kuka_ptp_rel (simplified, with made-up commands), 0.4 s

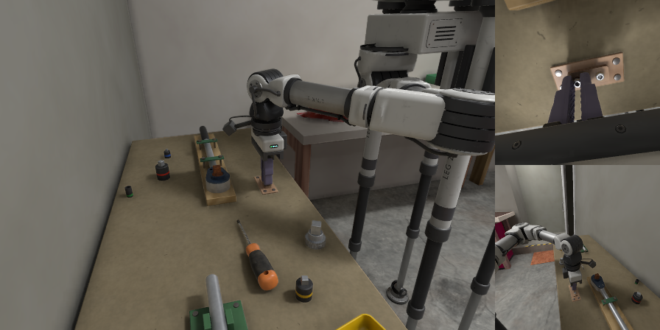R joints -75 94 83 136 82 92 -57, 573 41 27, 0 0 -100, -6 -100 0, 9. Torso joints 583. Camera 799 677 392, -24 -87 -44, -96 29 -4

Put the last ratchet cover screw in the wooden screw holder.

PTP_REL {A1 0.04, A2 -0.32, A3 0.89, A4 0.12, A5 0.85, A6 -0.40, A7 -0.07}
GRIP(6.3)
